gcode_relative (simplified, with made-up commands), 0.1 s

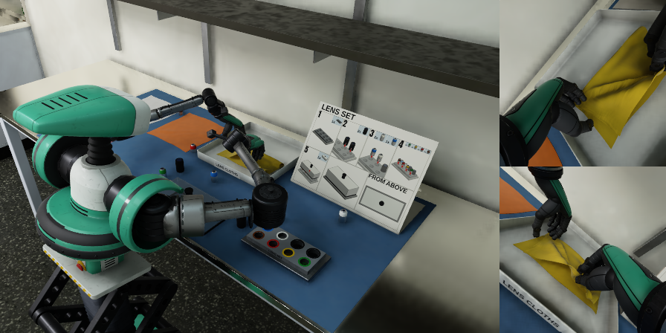R 607 -42 52, 25 13 -96, 93 23 28, 0, tips 15 41 125, 22 52 126, 3 51 126, -13 47 122, -28 49 109. L 670 99 24, -17 -5 -98, -92 37 14, 40, tips 15 -19 124, 21 -74 126, 4 -74 125, -13 -75 122, -28 -77 109. Base. Camera -395 -943 906, 62 56 -55, 67 -75 0

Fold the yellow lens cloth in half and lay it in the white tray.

T2 G91 G1 X0.0 Y0.0 Z0.0 A0.0 B0.0 C0.0 S41.9
